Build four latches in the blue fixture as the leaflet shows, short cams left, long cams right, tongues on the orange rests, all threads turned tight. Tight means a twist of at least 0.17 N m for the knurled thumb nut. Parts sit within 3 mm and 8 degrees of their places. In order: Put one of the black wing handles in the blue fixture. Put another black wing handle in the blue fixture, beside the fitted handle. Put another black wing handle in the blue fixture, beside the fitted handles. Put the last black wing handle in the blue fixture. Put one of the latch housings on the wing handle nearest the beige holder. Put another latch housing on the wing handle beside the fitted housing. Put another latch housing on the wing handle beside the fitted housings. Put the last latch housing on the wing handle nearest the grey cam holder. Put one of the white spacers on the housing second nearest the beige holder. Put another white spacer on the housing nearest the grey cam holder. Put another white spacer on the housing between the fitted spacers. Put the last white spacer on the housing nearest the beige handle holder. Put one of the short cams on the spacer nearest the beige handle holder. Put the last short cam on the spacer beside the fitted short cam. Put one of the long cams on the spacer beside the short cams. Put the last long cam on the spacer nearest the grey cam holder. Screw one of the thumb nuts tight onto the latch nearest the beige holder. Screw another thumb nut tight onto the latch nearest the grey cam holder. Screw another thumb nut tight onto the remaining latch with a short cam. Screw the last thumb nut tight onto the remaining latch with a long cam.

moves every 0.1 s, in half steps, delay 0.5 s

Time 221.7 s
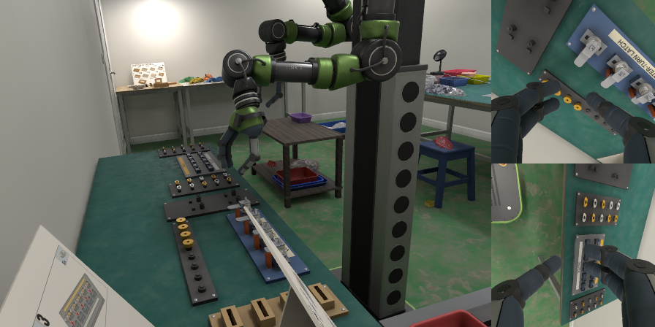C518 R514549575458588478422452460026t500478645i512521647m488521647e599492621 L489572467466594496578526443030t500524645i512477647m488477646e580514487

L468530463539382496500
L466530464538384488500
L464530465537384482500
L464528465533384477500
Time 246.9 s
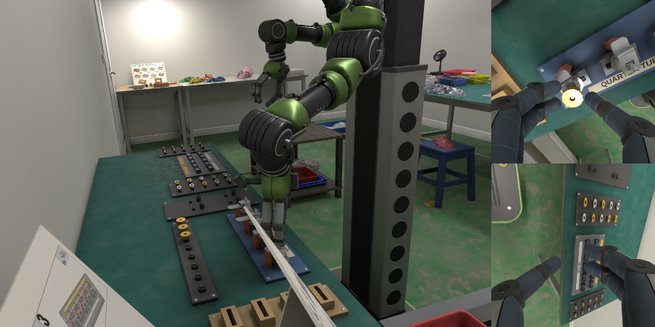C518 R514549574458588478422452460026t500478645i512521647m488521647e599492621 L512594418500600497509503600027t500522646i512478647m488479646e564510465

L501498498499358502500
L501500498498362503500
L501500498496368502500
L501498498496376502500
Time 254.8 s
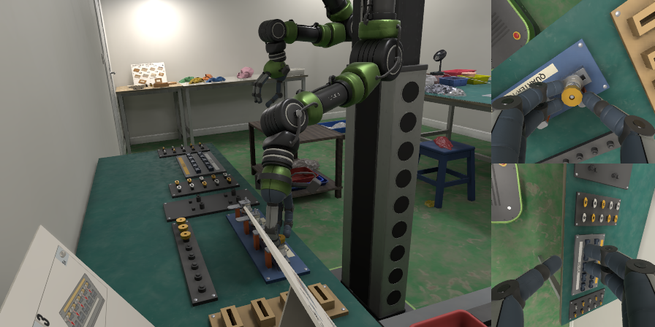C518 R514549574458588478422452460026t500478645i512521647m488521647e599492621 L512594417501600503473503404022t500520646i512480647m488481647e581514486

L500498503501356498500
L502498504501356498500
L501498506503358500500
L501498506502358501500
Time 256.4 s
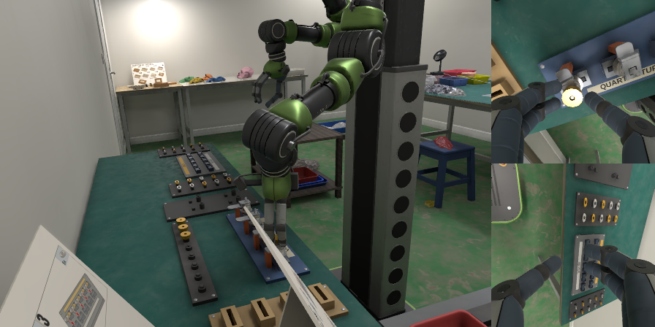C518 R514549574458588478422452460026t500478645i512521647m488521647e599492621 L512594418500600497509503600027t500522646i512479647m488478647e562509464

L498498499499358502500
L498498499498362503500
L501498498496368502500
L501498498494376501500
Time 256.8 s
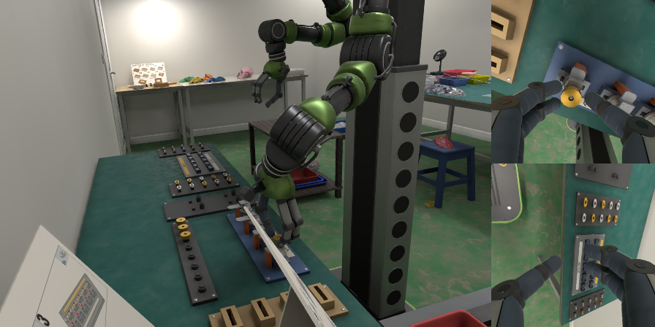C518 R514549574458588478422452460026t500478645i512521647m488521647e599492621 L511594418502600499432502573027t500522646i512479647m488478647e570512471

L502498497494386501500
L500498497496412502500
L497498498496448502500
hold
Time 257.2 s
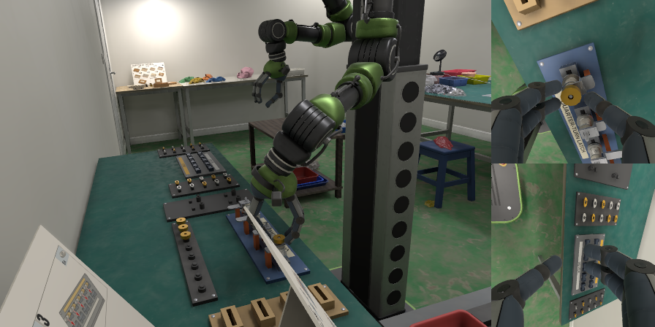C518 R514549574458588478422452460026t500478645i512521647m488521647e599492621 L511594418503600502400503500027t500522646i512479647m488478647e578514481

hold
hold
hold
hold
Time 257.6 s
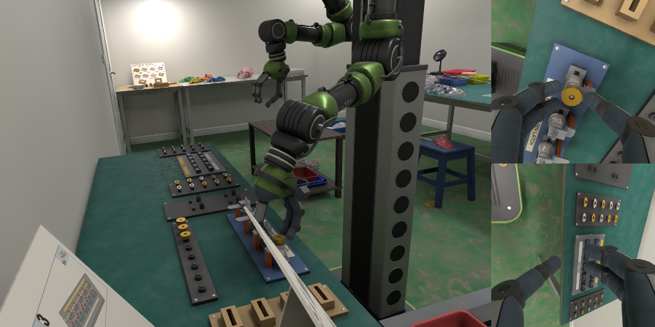C518 R514549575458588478422452460026t500478645i512521647m488521647e599492621 L511593417502600501419502442027t500522646i512479647m488478647e582514487

hold
L502500501
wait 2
L502500501t500494500i500506500m500506500
hold
Lt500494500i500506500
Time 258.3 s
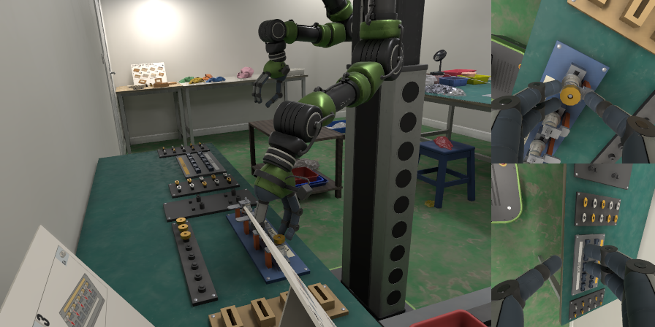C518 R514549574458588478422452460026t500478645i512521647m488521647e599492621 L511594417502600501422502438027t500522646i512479647m488478647e582514487

Li500501500m500506500
Lt500495498i500505498m500504498
Lt500487494i500511495m500510496
Lt500481491i500516494m500514494
Lt500485493i500513495m500511495
Lt500486494
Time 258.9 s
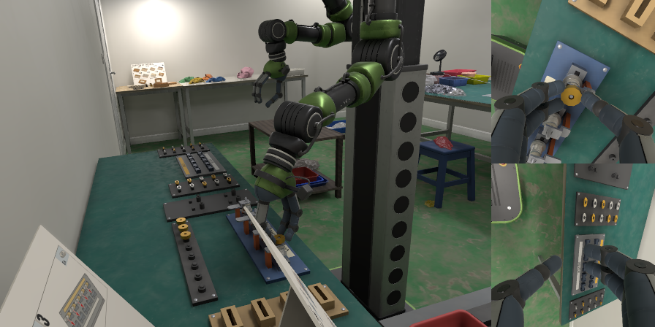C518 R514549575458588478422452460026t500478645i512521647m488521647e599492621 L511594417502600501422502438018t500518646i512482648m488483647e582514487

Lm500512495
Lt500486494
hold
L502498501500516500500t500485494i500514495m500513496
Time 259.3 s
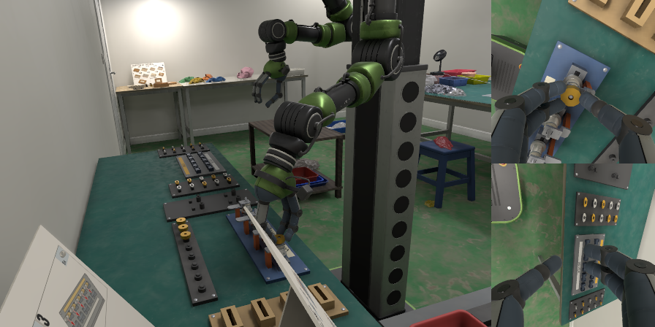C518 R514549574458588478422452460026t500478645i512521647m488521647e599492621 L511594417502600501422502438015t500516645i512484647m488484647e582514487

L500500503502546501500m500513495
L500500503502578501500t500484493m500514495
L499500502502602501500i500515495
L499500502500616500500t500483492i500515494
L499500502500626503500t500481491i500517493m500516493
L499500502500632503500
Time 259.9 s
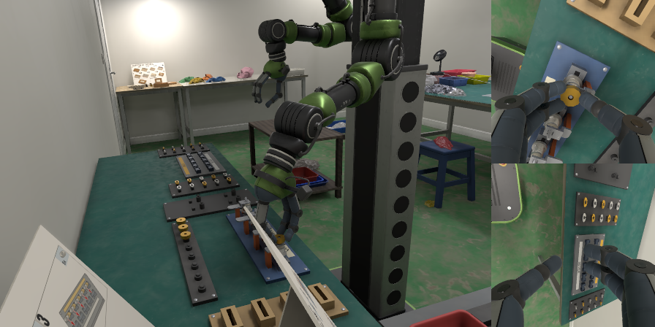C518 R514549574458588478422452460026t500478645i512521647m488521647e599492621 L512594417502600501417502445015t500516645i512484647m488484646e582514487

L500498503500634503500
L500498503502634501500
L502498501502634501500
L502498501503634500500
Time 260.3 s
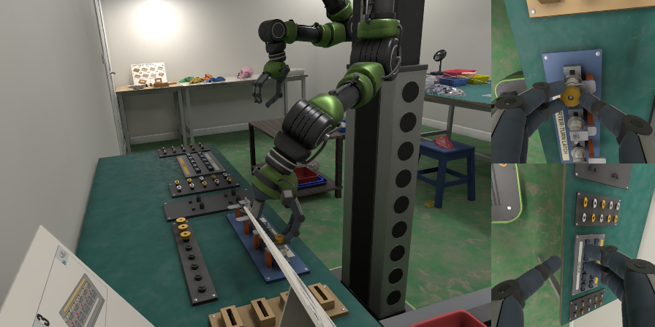C518 R514549575458588478422452460026t500478645i512521647m488521647e599492621 L512594418503600500400503496014t500515644i512484647m488484646e580514484

L502498501501634498500
L503498502501634498500
L504498501500634500500
L504498501498634499500
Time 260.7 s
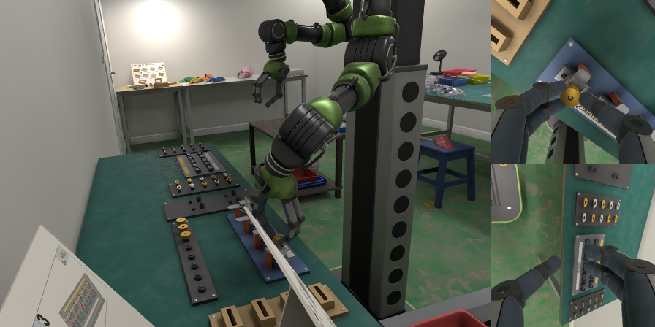C518 R514549574458588478422452460026t500478645i512521647m488521647e599492621 L512594418501600498426502567014t500515644i512484646m488484646e574513476

L504498501496636499500
L504498501496636499500
L503498500497636498500
L502498497501634496500
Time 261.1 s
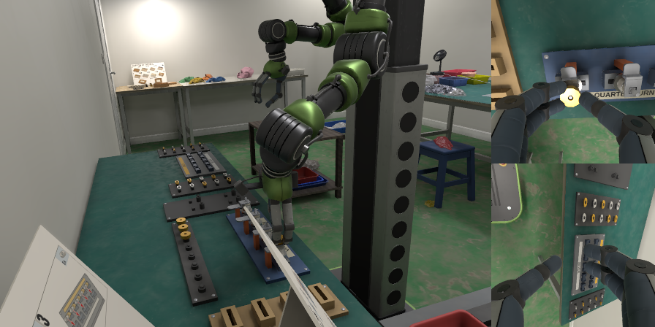C518 R514549574458588478422452460026t500478645i512521647m488521647e599492621 L512594418499600498495502600014t500515644i512484646m488484646e566510466

L502498497499634494500
L502498497499634494500
L501498498500636497500
L501498498498636499500
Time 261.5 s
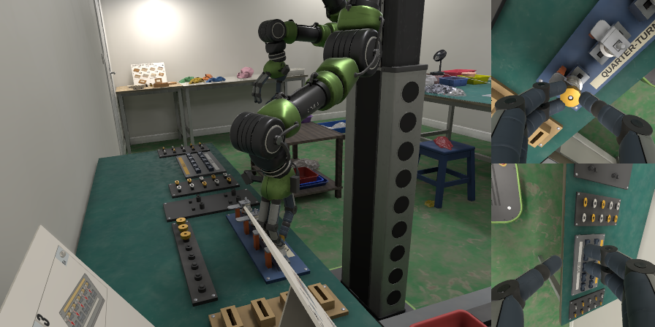C518 R514549574458588478422452460026t500478645i512521647m488521647e599492621 L512594418496600498575504566014t500515644i512484646m488484646e559509465

L501498498498634499500
L501498498498634499500
L498498499498634499500
L500498500497636500500
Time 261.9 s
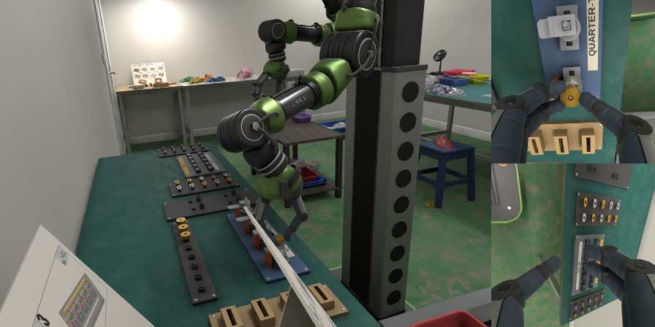C518 R514549574458588478422452460026t500478645i512521647m488521647e599492621 L512594418497600500600503504014t500515644i512484646m488484646e559509468

L500498500499636502500
L500498500499634502500
L499498502499630502500
L499498502498626503500
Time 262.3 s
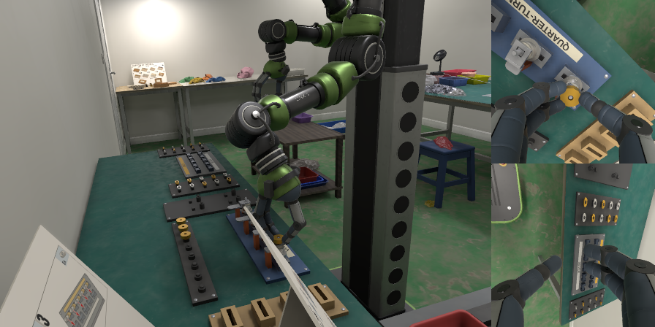C518 R514549574458588478422452460026t500478645i512521647m488521647e599492621 L512594417499600502573502432014t500515644i512484646m488484646e566512475

L499498502499614504500
L498498499499594504500
L498498499499560504500
hold
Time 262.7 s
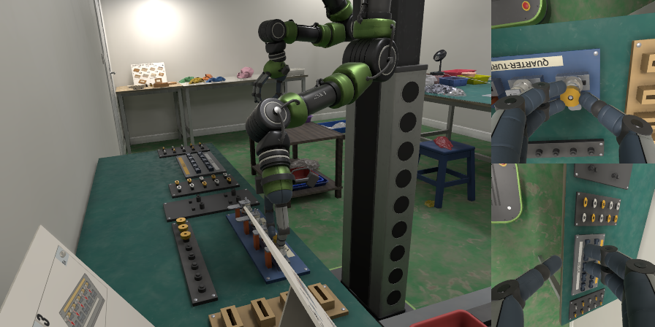C518 R514549574458588478422452460026t500478645i512521647m488521647e599492621 L512594417501600503503503400014t500515644i512484646m488484646e576514483

L500498500499510502500
hold
hold
hold
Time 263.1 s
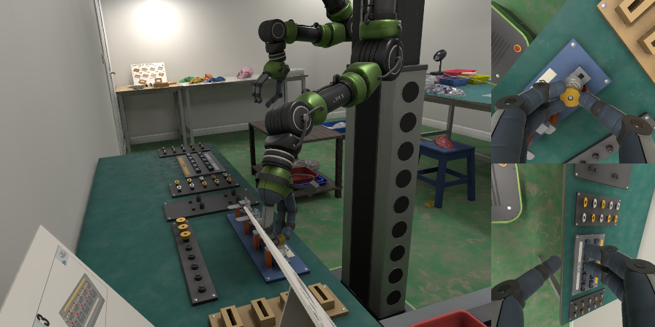C518 R514549574458588478422452460026t500478645i512521647m488521647e599492621 L512594417502600502443503418014t500515644i512484646m488484646e582514487

hold
hold
hold
hold
L500496500500500500500t500488496i500512496m500511496
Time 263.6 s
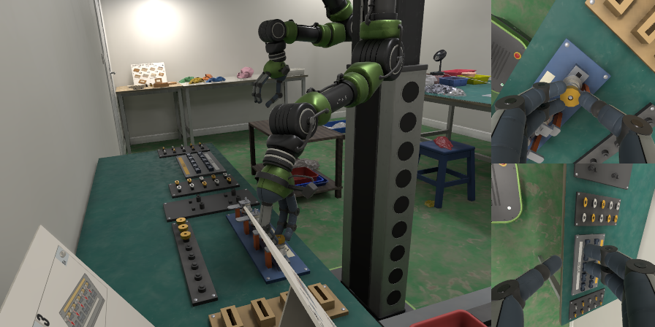C518 R514549574458588478422452460026t500478645i512521647m488521647e599492621 L511594417501600501437502423014t500515644i512484646m488484646e582514487

L500496500500498500500t500497499i500503499m500503499
L500498500500496500500t500501500i500499500m500499500
L500498500500490500500t500502499i500498500m500497500
L502498501500468500500t500503500i500497500m500496500
L502498501500438500500t500503500i500497500
L502498501500410500500m500498500
L503498500500390500500t500502500m500498500
L501498498498380499500t500502500
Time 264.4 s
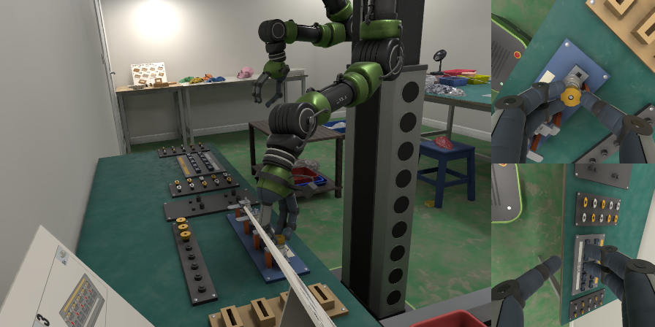C518 R514549574458588478422452460026t500478645i512521647m488521647e599492621 L511594417501600501438502422017t500517645i512482647m488483646e582514487

L501498498498374499500
L501498498498372499500
L503498500498372499500t500501500
L502498501498382499500
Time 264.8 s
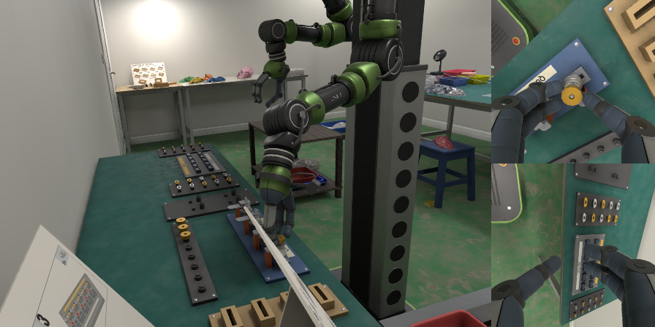C518 R514549575458588478422452460026t500478645i512521647m488521647e599492621 L512594418501600502463503407024t500520645i512479647m488480646e581514486

L503498502500398497500
L503498502501432498500
L502498501501464498500
hold
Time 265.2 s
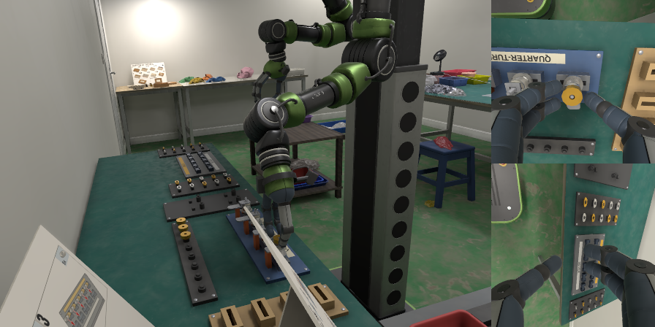C518 R514549574458588478422452460026t500478645i512521647m488521647e599492621 L512594417499600502542502409026t500522645i512479647m488478646e572513480

hold
hold
Lt500498500i500504499m500503500
Lt500496500i500506499m500505500
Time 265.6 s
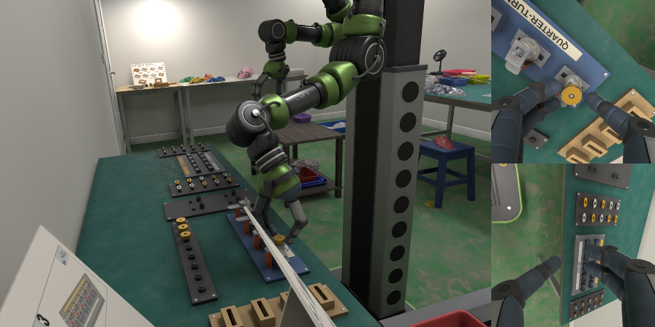C518 R514549574458588478422452460026t500478645i512521647m488521647e599492621 L512594417498600500581501442027t500523645i512479647m488478646e566512476

Li500506500
Lt500496500i500504500m500505500
Lt500496500i500499500m500505500
Lt500501500i500499500m500505500
Lt500498499i500503499m500502499
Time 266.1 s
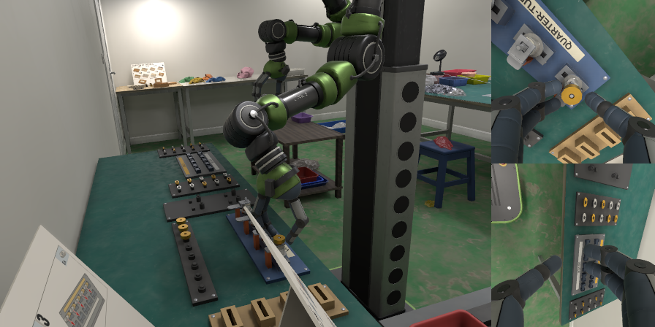C518 R514549574458588478422452460026t500478645i512521647m488521647e599492621 L512594417499600501584501446026t500522645i512479647m488479646e565512475

Lt500491496i500509497m500507497
Lt500487495i500511496m500508496
Lt500487495i500511496m500510496
Lt500487495i500511496m500510496
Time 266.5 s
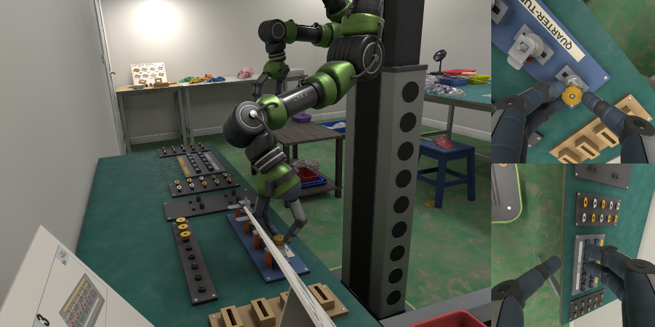C518 R514549574458588478422452460026t500478645i512521647m488521647e599492621 L512594417499600501584501446018t500518645i512483647m488484647e565512475

Lt500492497i500509497m500508497
L502504501500502500500t500497500i500505499m500503499
L502504501502518501500m500504499
L503506500502538501500t500496499i500506498
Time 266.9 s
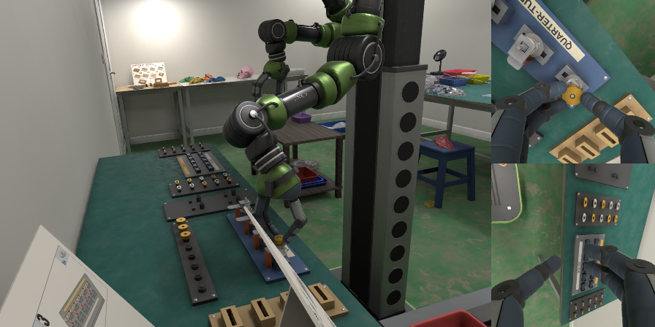C518 R514549574458588478422452460026t500478645i512521647m488521647e599492621 L512594417499600501584501446014t500516644i512485646m488486646e565512475

L503506500502558501500t500495498m500505498
L503506500500572500500t500494498i500507498
L500506500500582500500t500493497i500508497m500506497
L500506500500586500500
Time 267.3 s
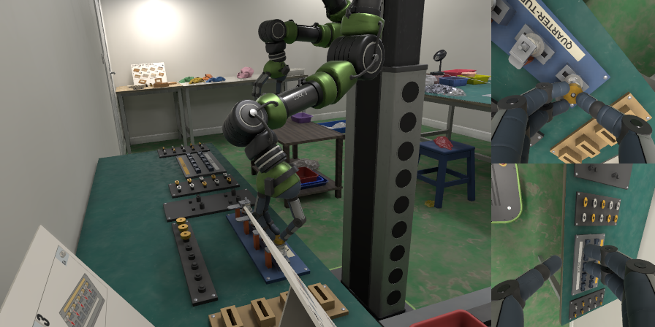C518 R514549575458588478422452460026t500478645i512521647m488521647e599492621 L512593417499600501583501444007t500512643i512488645m488489645e565512475

L500506500500586500500t500491496i500509496m500508497
L500506500499586502500
L500506500499586502500
L498506499499586502500t500489496i500511496m500510497
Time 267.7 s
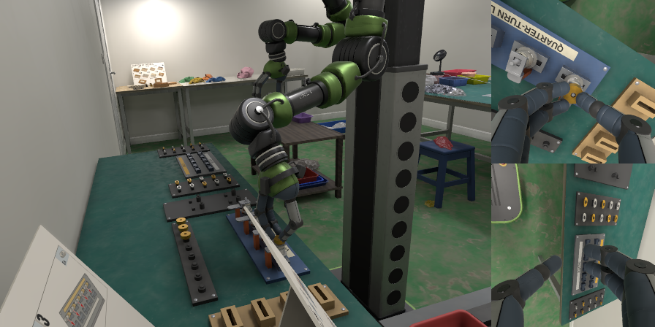C518 R514549575458588478422452460026t500478645i512521647m488521647e599492621 L512593417499600502562502422007t500512643i512488645m488489645e568513477

L498506499499580502500t500488495m500510496
L498506499499570502500i500512495
L498506499500548500500t500487494i500513495m500512495
hold
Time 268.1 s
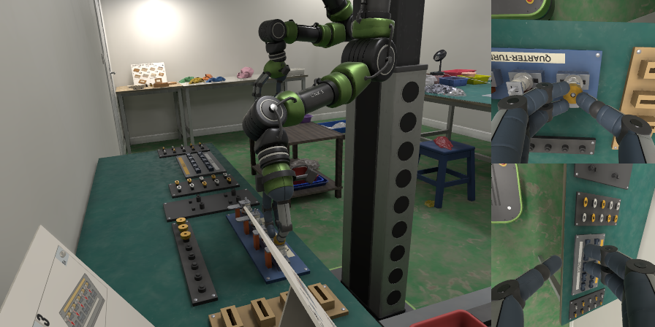C518 R514549575458588478422452460026t500478645i512521647m488521647e599492621 L512593417500600502517502402007t500512643i512488645m488489645e575514482

hold
hold
hold
L498508499500520500500
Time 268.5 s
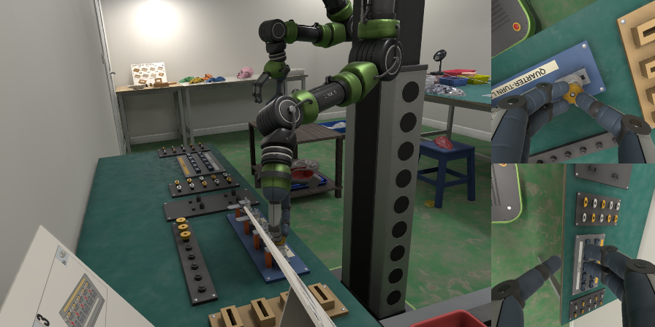C518 R514549575458588478422452460026t500478645i512521647m488521647e599492621 L512593417501600502474502404007t500512643i512487646m488489645e580514486

L498508499502540501500
L498508499502556501500
L500508500500558503500
L500508500499542502500
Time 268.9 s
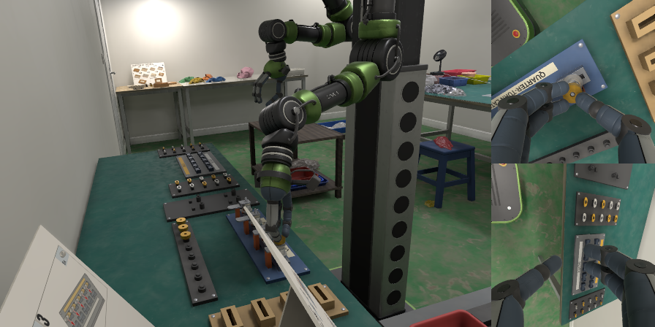C518 R514549575458588478422452460026t500478645i512521647m488521647e599492621 L512593417501600502468502405007t500512643i512487646m488489645e581514486

hold
hold
L501508498500504500500
hold
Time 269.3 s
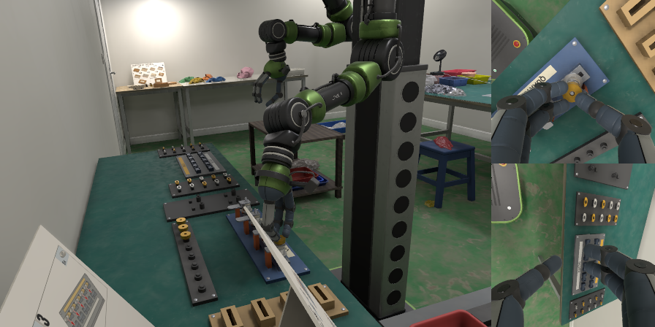C518 R514549575458588478422452460026t500478645i512521647m488521647e599492621 L511593417501600502448502414006t500511642i512486646m488490645e581514487

hold
hold
L501500498500500500500
hold
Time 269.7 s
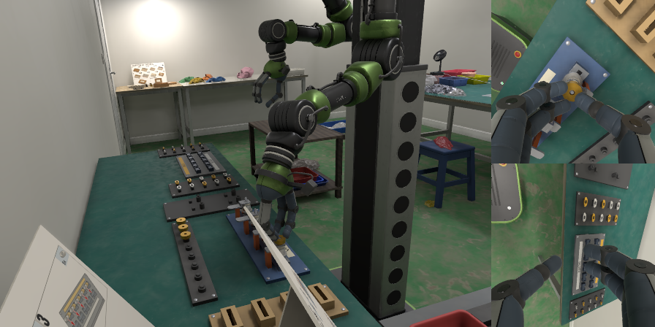C518 R514549575458588478422452460026t500478645i512521647m488521647e599492621 L511593418501600501437502422006t500511642i512485646m488491645e582514487

hold
hold
L500500500500500500500
hold
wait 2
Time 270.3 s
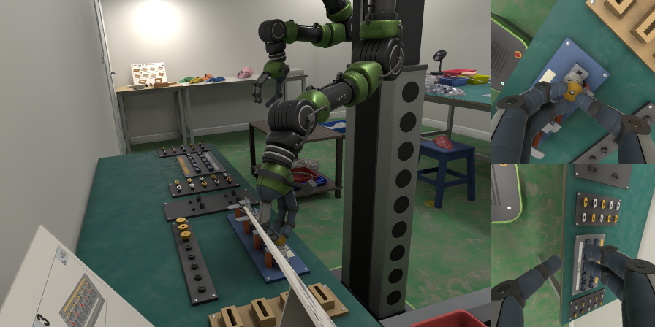C518 R514549575458588478422452460026t500478645i512521647m488521647e599492621 L511593417501600501437502422006t500511642i512485646m488491645e582515487

Li500515494m500509496
Lt500494497i500509496m500503498
Lt500506501i500498499m500492500
Lt500513503i500491500m500485502
Lt500515504i500490501m500484503
Li500491501m500490502
Lt500504501i500496501
hold
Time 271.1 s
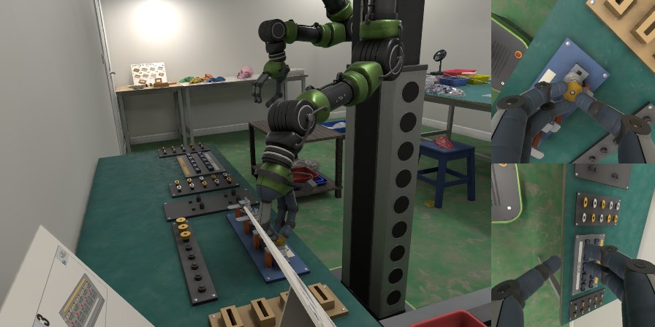C518 R514549575458588478422452460026t500478645i512521647m488521647e599492621 L511593417502600502438502422006t500511642i512486646m488491645e582514487

hold
hold
L502496501
L502480501500502500500
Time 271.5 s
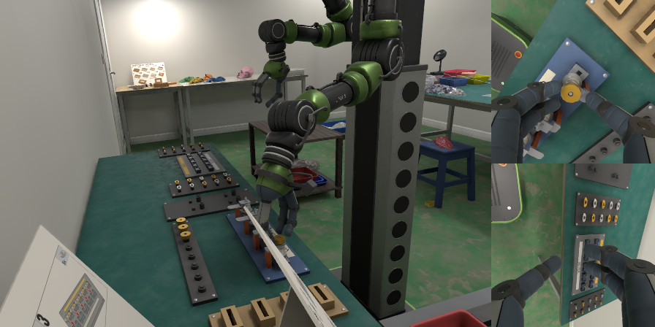C518 R514549574458588478422452460026t500478645i512521647m488521647e599492621 L511593417501600502437502422032t500525646i512476646m488476647e582514487

L499458502
L491424509
L479398517500504500500
L464386531
L447390544500506500500
L432404555500506500500
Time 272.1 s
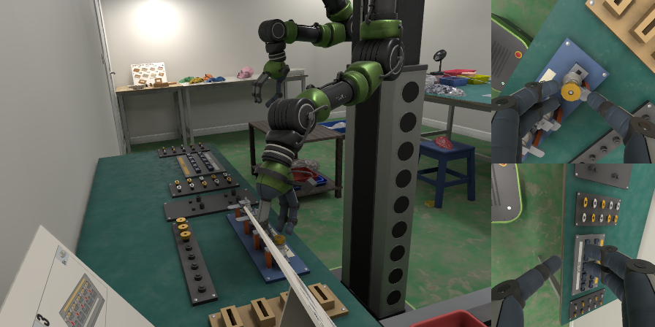C518 R514549574458588478422452460026t500478645i512521647m488521647e599492621 L511591417501600501437502422033t500525646i512475647m488476647e583514488

L421418564502506501500
L411434572502506501500
L405450577503506500500
L399468581501506498500
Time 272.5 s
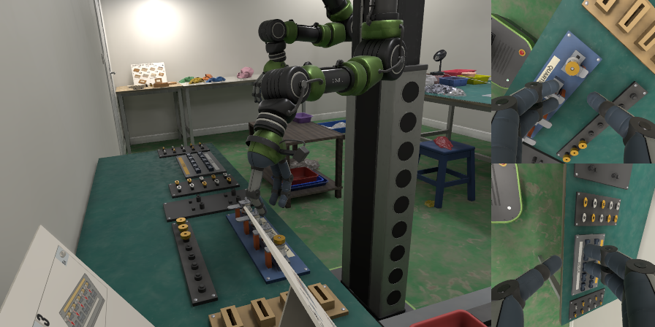C518 R514549574458588478422452460026t500478645i512521647m488521647e599492621 L507575421501600501436502424033t500525646i512476647m488476647e584514489

L398484583
L399504585
L401522582502502501500
L405544580
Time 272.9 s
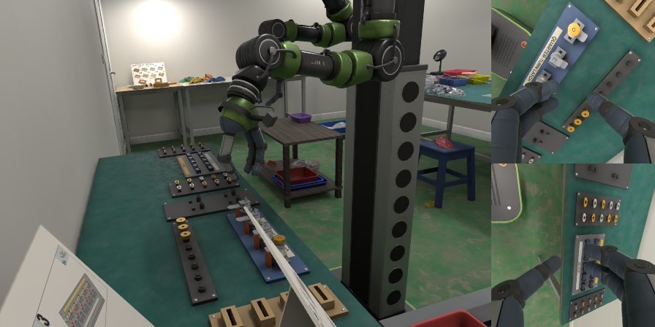C518 R514549575458588478422452460026t500478645i512521647m488521647e599492621 L494561432501600501433501426033t500525646i512476647m488476647e581514486

L410560573
L420578566500498503500
L430592558
L443606550
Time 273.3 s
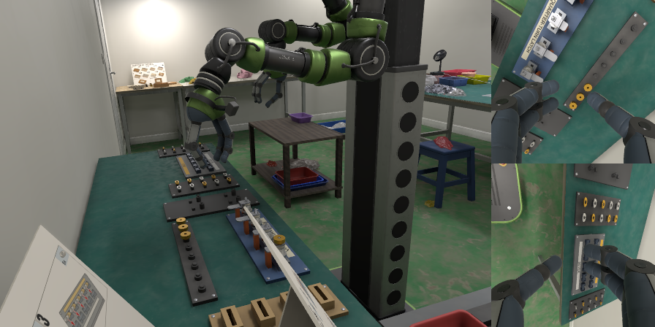C518 R514549575458588478422452460026t500478645i512521647m488521647e599492621 L474560447502600501431502428033t500525646i512476647m488476647e567513483

L452612540499498502500
L467614530
L479608520
L490586510
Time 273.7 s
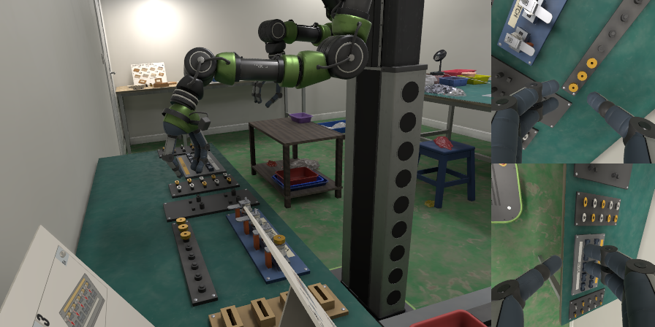C518 R514549575458588478422452460026t500478645i512521647m488521647e599492621 L461570458502600501431502427033t500525646i512476647m488476647e558511483

L497560505
L502532501
L502512501502500501500
L503502500
